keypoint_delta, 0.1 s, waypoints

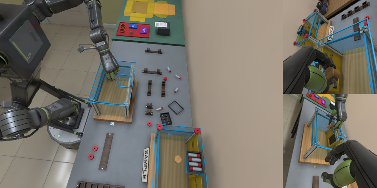R -283 580 274, 4 100 8, 50 -9 86, 25, tips 15 27 124, 24 66 125, 6 67 125, -10 40 66, -21 39 60. L -150 656 543, 11 99 0, -39 5 92, 16, tips 16 -29 124, 24 -61 125, 7 -60 126, -10 -43 56, -22 -42 51. Base. Camera 892, 2 83 55, 100 -3 0

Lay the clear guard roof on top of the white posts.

R500500501497500495503499503t500499500r500500500l500500500 L502502500502499486491501513t500484495i498510497m499508496r500500500l501501501 B501500500
